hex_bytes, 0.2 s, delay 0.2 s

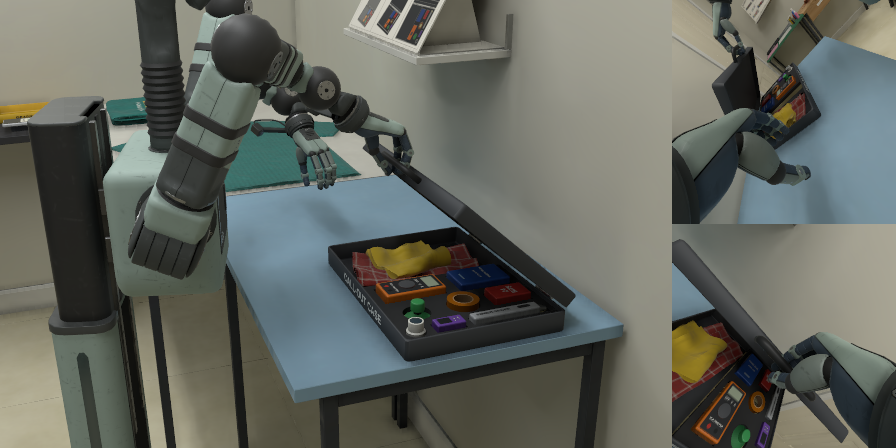R 86 428 1339, 19 98 6, 93 -20 31, 2, tips 13 32 105, 17 46 105, 3 47 106, -10 47 102. L -60 555 1643, 9 98 -15, -54 18 82, 52, tips 12 -7 105, 18 -72 105, 3 -72 105, -10 -72 102. Base. Camera 1484, -1 37 93, 100 2 0

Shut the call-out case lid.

80173D8B88297FF814FED8008008008008008008008008008008008008008008008008008005A3800800800800800800800800800800800800800800800
